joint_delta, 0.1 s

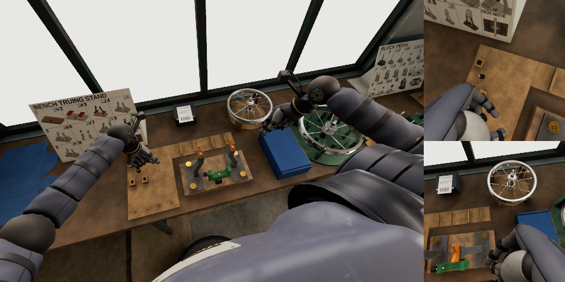R joints -30 62 23 119 73 -71 68, 374 -370 325, -11 67 -74, 66 -50 -56, 0, tips 10 45 122, 21 48 125, 6 44 68, -10 41 61, -21 40 55. L joints 47 13 -66 65 48 -79 92, 530 21 167, -39 -47 -79, -59 -53 61, 9, tips 15 -29 124, 15 -64 125, 6 -43 74, -10 -40 66, -21 -39 60. Torso joints 904. Base. Head -27 57. Camera 113 -32 852, 49 -25 -84, -45 -89 0

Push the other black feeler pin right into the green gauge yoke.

R462507580562445485451500t502501500i500499500m500500500r500500501l500499501 L510511452505417542468494t501493498i501507498m500500498r500499499l500500499 B500500500 E501500
